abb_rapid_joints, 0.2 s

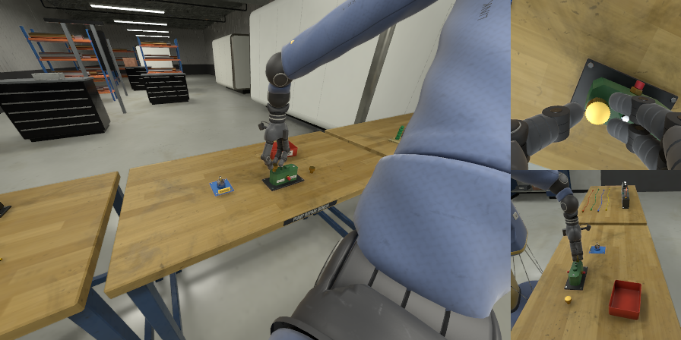R joints 1 139 -15 122 -50 33 -141, 505 -603 109, 1 0 -100, -2 -100 0, 26, tips 0 -25 176, 15 23 178, -15 24 178. Torso joints 536. Camera 114 -73 474, 59 -62 -52, -73 -69 0
MoveAbsJ [1.0,139.1,-14.7,122.4,-50.2,33.2,-140.9], vmax, fine, tool0;
g_MoveTo 26.0;
Set_thumb [0.0,-25.1,176.2];
Set_index [15.2,23.3,178.1];
Set_middle [-15.2,23.5,177.8];
Set_torso [535.6];

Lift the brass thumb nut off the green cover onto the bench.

MoveAbsJ [1.3,137.1,-13.1,122.1,-53.2,32.7,-118.1], vmax, fine, tool0;
g_MoveTo 30.4;
Set_thumb [0.0,-26.8,176.1];
Set_index [15.2,26.3,178.0];
Set_middle [-15.2,26.0,177.8];
